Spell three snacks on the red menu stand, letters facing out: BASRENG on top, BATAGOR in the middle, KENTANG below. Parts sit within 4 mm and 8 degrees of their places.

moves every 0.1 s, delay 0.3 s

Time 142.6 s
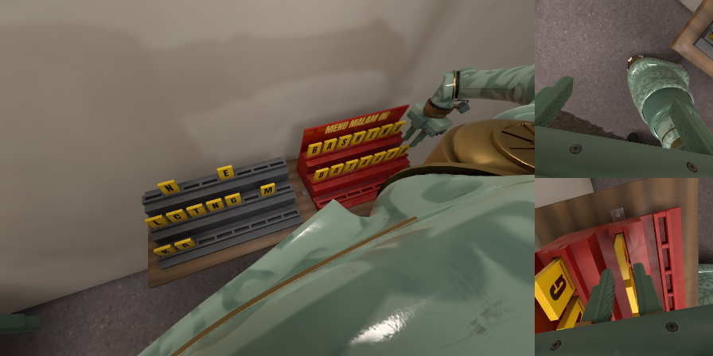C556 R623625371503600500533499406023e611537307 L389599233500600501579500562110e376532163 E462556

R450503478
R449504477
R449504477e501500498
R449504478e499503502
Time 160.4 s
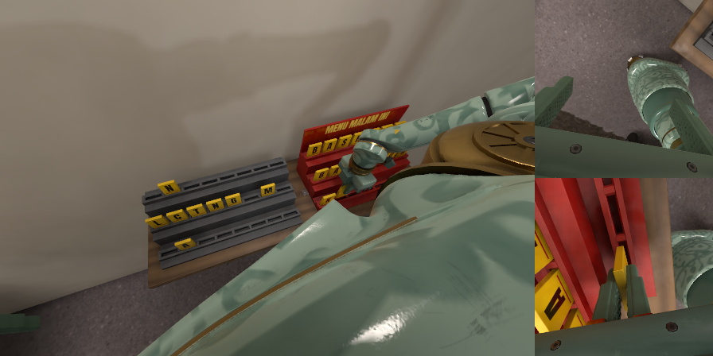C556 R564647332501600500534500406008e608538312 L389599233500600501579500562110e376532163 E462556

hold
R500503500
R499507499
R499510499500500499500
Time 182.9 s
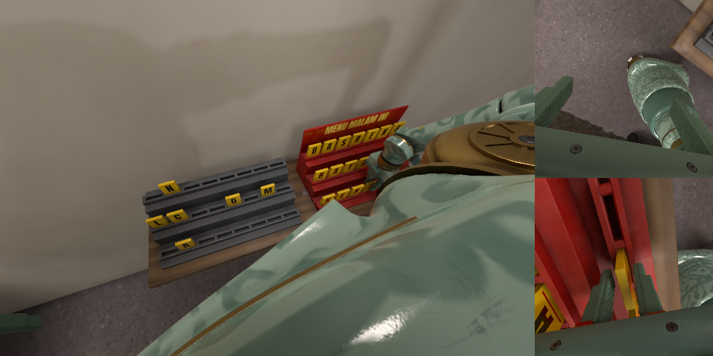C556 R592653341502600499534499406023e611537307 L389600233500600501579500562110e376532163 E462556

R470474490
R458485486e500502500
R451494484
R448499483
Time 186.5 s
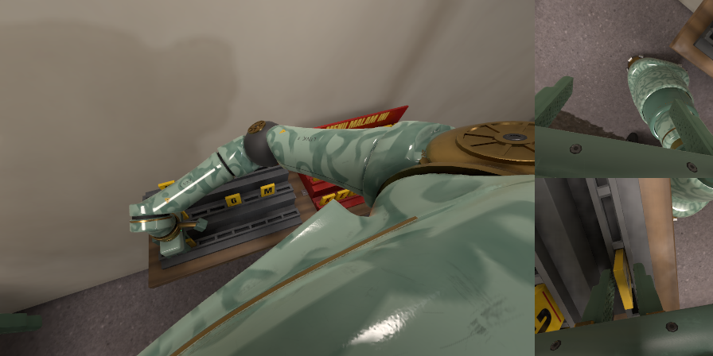C556 R435653290500600502534502406023e497573317 L389600234500600501579500562110e376532163 E462556

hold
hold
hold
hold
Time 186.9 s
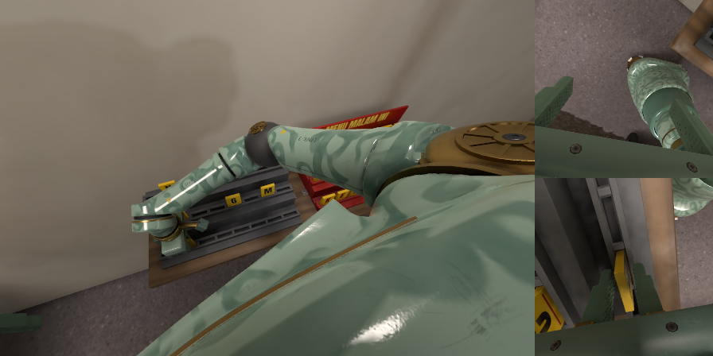C556 R435653290500600502534502406008e497573317 L389600233500600501579500562110e376532163 E462556

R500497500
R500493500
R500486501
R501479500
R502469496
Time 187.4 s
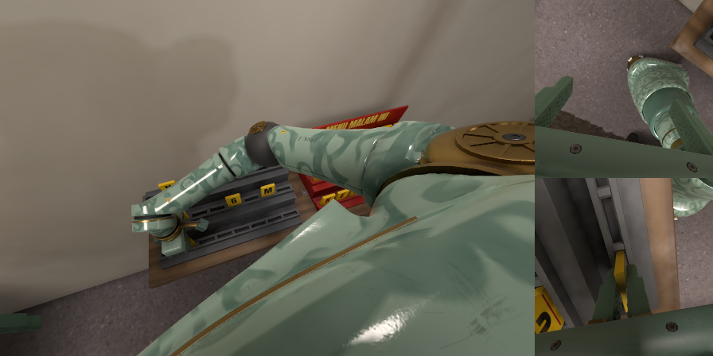C556 R435653290500600502534502406008e497572318 L389600233500600501579500562110e376532163 E462556

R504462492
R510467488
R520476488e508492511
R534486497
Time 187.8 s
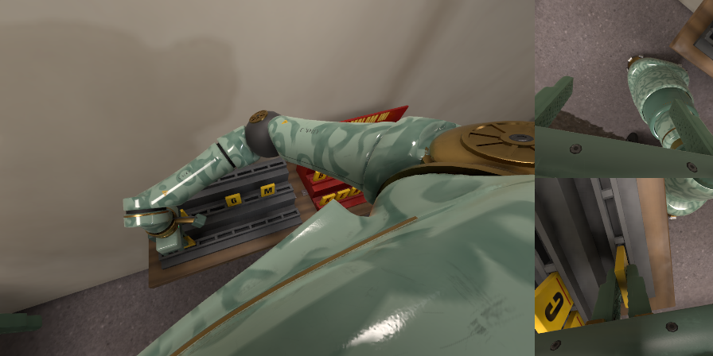C556 R435642289499600502534502406008e497565322 L389600233500600501579500562110e376532163 E462556

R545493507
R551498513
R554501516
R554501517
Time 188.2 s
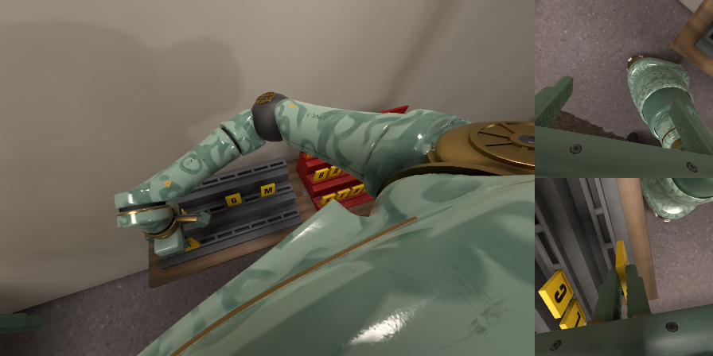C556 R444633286499600502533502406008e502562327 L389600234500600501579499562110e376532164 E462556

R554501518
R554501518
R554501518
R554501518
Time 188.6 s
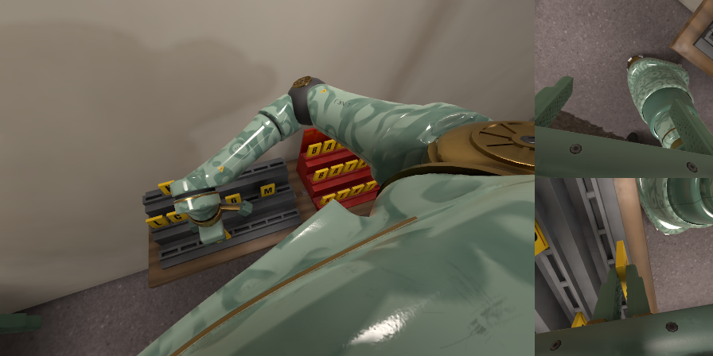C556 R469632293499600501533501406008e527560339 L389600233500600501579499562110e376532163 E462556

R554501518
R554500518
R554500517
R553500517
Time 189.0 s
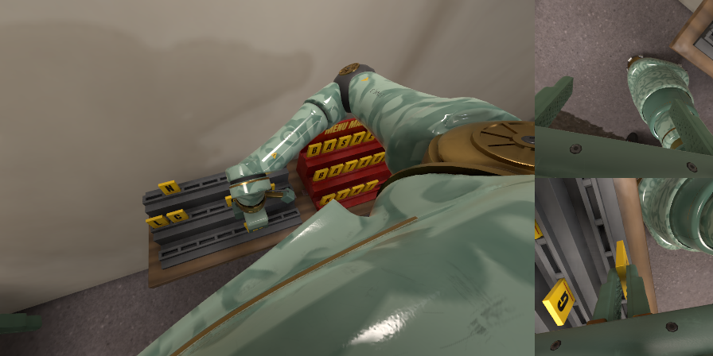C556 R493633301500600501533501406008e552556342 L389600233500600501579499562110e376532163 E462556

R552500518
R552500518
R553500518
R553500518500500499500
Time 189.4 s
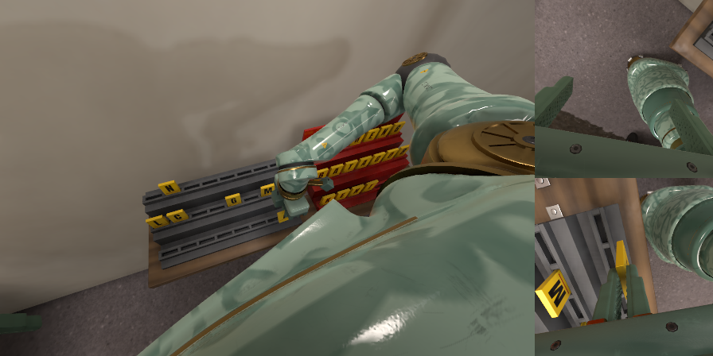C556 R517633309500600500533500406008e581548335 L389600233500600501579500562110e376532163 E462556

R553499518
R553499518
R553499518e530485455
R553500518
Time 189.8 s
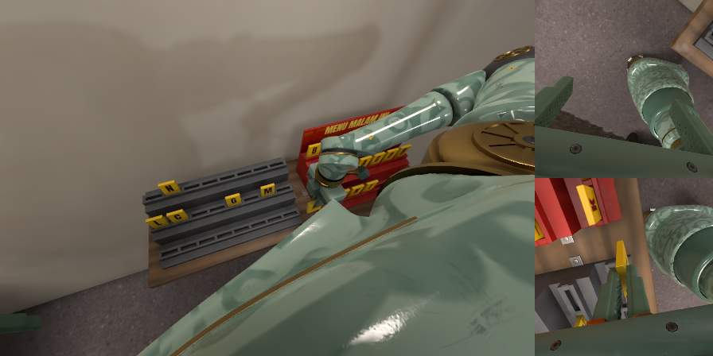C556 R540633316500600500534500406008e604539316 L389600233500600501579500562110e376532163 E462556

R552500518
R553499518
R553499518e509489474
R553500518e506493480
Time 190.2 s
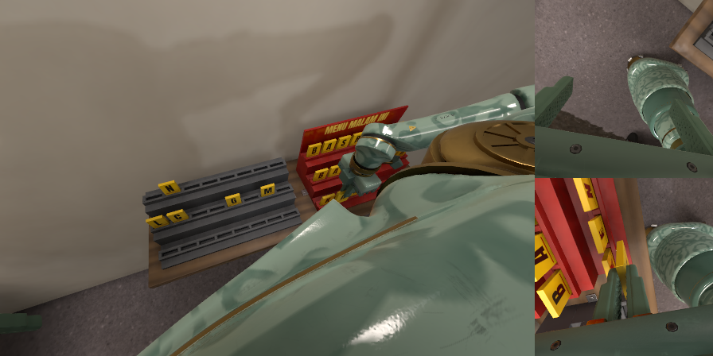C556 R563633324500600499533499406008e616532298 L389600234500600501579500562110e376532164 E462556

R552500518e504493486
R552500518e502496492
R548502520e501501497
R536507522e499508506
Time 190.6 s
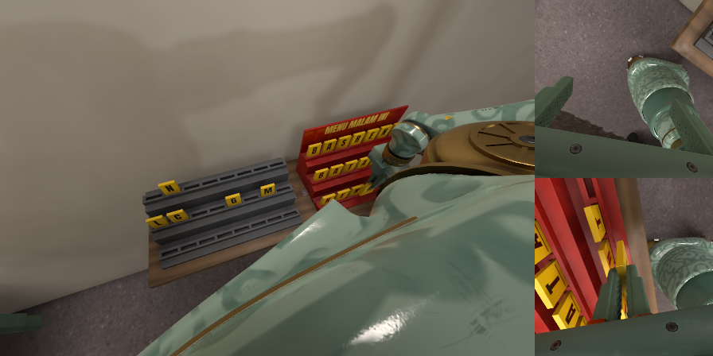C556 R584633331501600499533499406008e618529290 L389600233500600501579500562110e376532163 E462556

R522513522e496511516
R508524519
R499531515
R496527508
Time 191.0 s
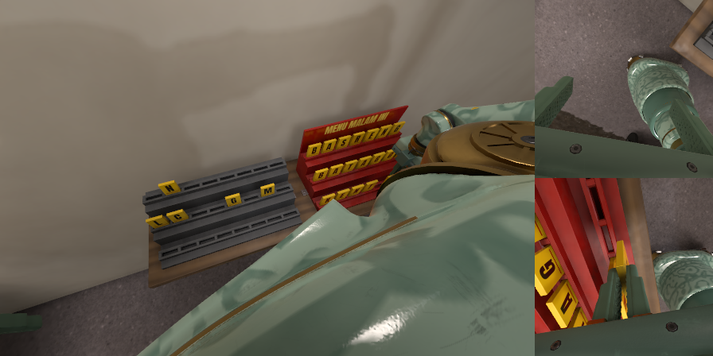C556 R604634339501600499533499406008e619530289 L389600234500600501579500562110e376532164 E462556

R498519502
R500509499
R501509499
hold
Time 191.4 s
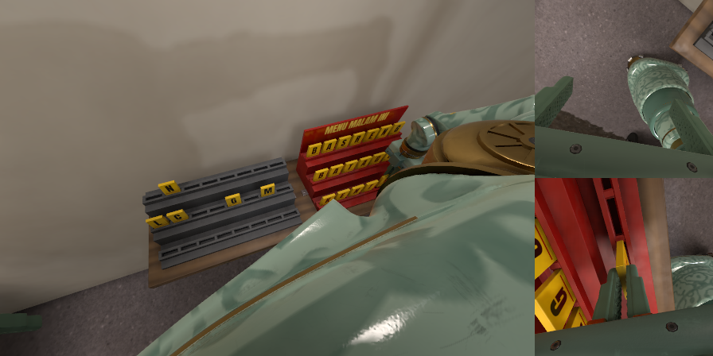C556 R606646346502600499534498406008e614535301 L389600233500600501579500562110e376532163 E462556

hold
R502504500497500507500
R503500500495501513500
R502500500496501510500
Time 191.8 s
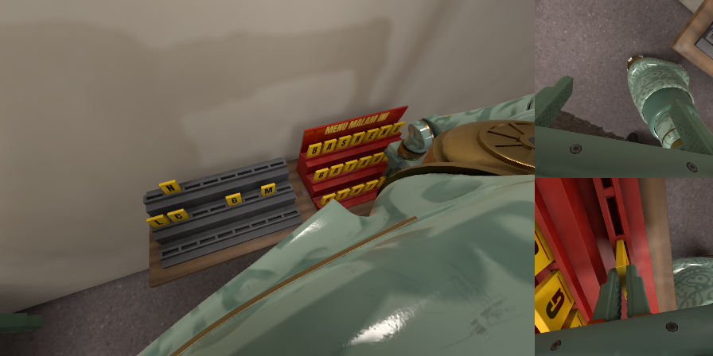C556 R606646346502600499534499406008e615536301 L389600234500600501579499562110e376532164 E462556

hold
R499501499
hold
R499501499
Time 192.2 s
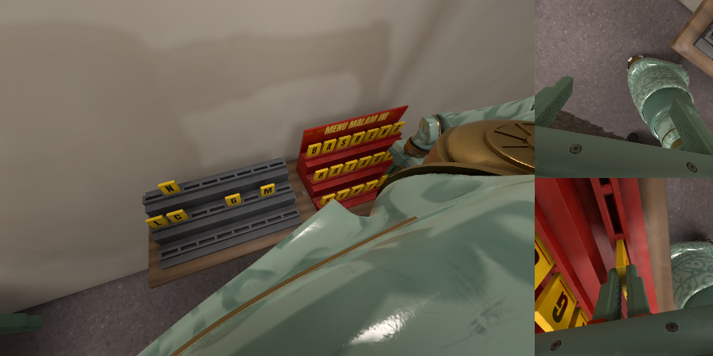C556 R607645346490599495533498406008e614537300 L389600234500600501579500562110e375532163 E462556

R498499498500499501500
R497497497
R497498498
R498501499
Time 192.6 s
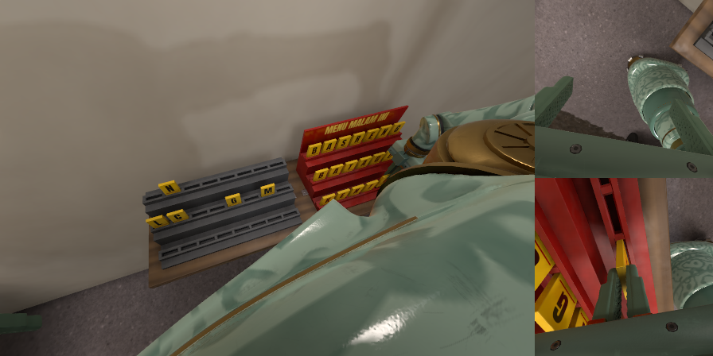C556 R607645346490599495533498406008e615536300 L389600234500600501579500562110e376532163 E462556

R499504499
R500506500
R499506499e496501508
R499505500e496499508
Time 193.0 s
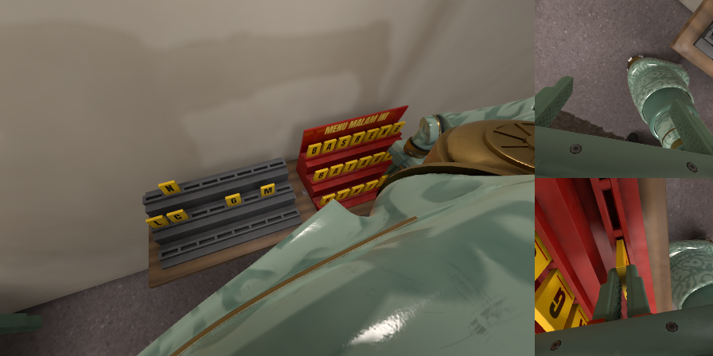C556 R606645345490599495534499406008e615536300 L389600234500600501579500562110e376532164 E462556

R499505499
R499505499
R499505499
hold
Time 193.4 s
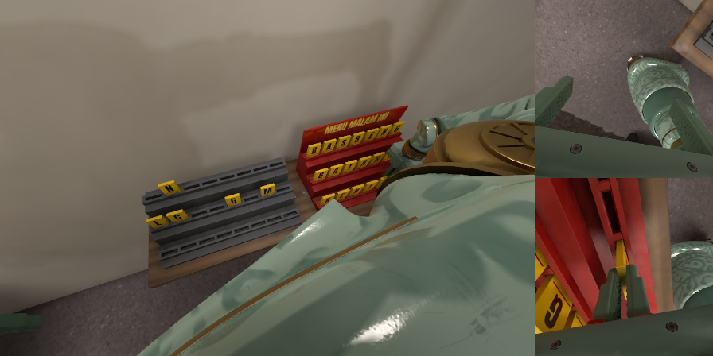C556 R606648345490599495534499406008e613537303 L389600233500600501579500562110e376532163 E462556

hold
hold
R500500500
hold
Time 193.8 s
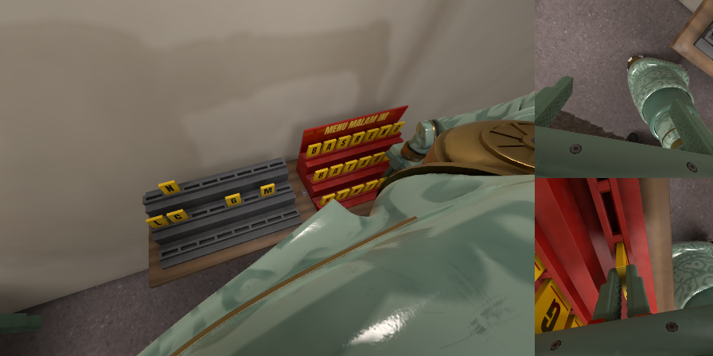C556 R606649346490599495534499406008e613537304 L389600234500600501579500562110e376532164 E462556

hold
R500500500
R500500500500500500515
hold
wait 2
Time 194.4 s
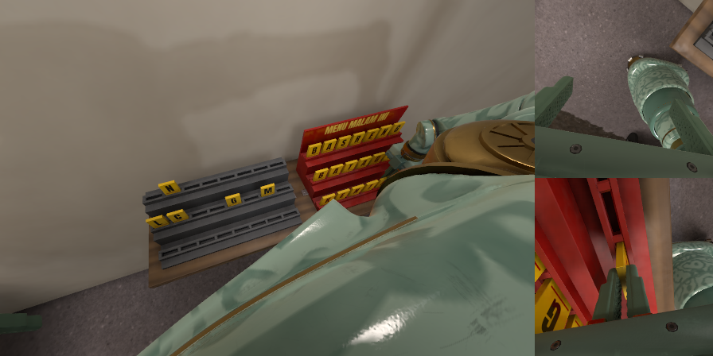C556 R606649346490599495534499406008e613537304 L389600234500600501579500562110e376532164 E462556

R500498500
R499491499
R498481499
R497470499
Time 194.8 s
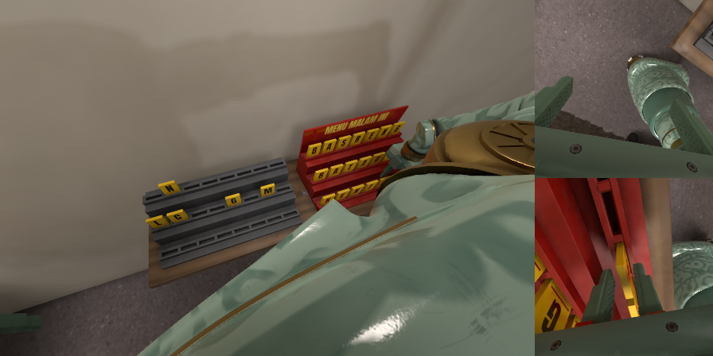C556 R606649346490599495534498406023e613537304 L389600234500600501579500562110e376532163 E462556

R492463498
R478466497
R463474496e503491491
R453484495499499500500e500496499
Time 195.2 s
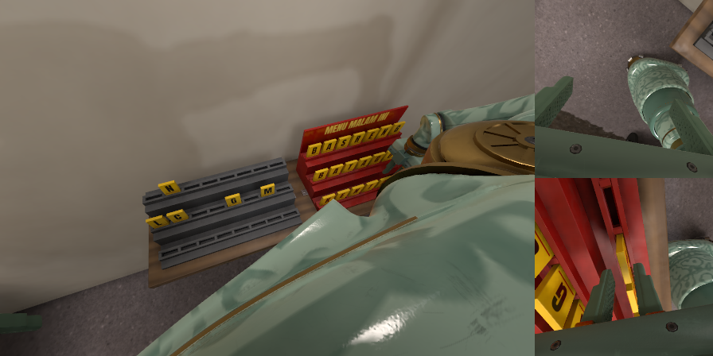C556 R605639345490599495534499406023e616531296 L389600234500600501579500562110e376532163 E462556

R449490494e497500507
R447493493500500499500e496502511
R447493494e495504514
R447493494
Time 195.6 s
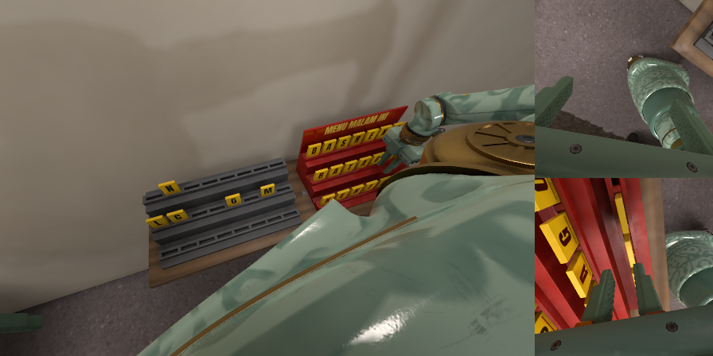C556 R588629344490599495534498406023e616529296 L389600233500600501579500562110e376532164 E462556

R447494493500500499500
R448494493
R448494494501500499500
R448494494
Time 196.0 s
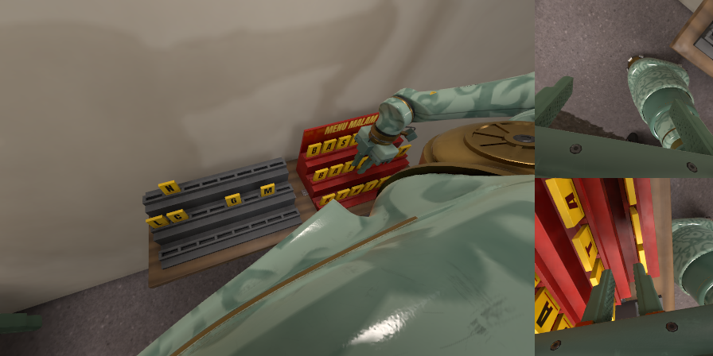C556 R564626341491600496534499406023e613531304 L389600234500600501579500562110e376532164 E462556

R448495493
R447495493500500499500
R448494494501500499500
R448494494501500499500e461513533
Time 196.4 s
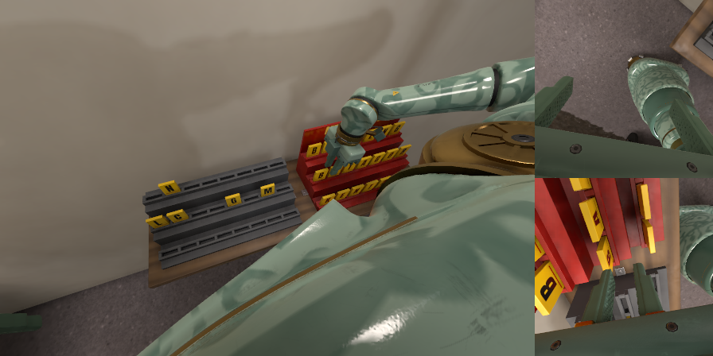C556 R541624339493600497534499406023e604537317 L389600233500600501579500562110e376532163 E462556

R448494494
R448494494501500499500
R448494493
R447493493
